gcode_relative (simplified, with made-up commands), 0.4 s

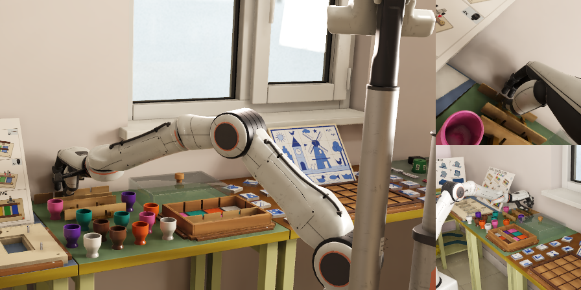R 972 39 816, 54 -16 -83, 79 -23 56, 10, tips 20 53 176, 34 84 178, 9 84 178, -14 57 93, -31 55 84. Base. Camera -564 1143 1382, 64 -74 -22, -75 -66 4

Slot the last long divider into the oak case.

G91 G1 X0.0 Y0.4 Z-2.6 A0.0 B0.0 C0.0 S16.9
M100 (thumb) 1.0 -3.9 0.8
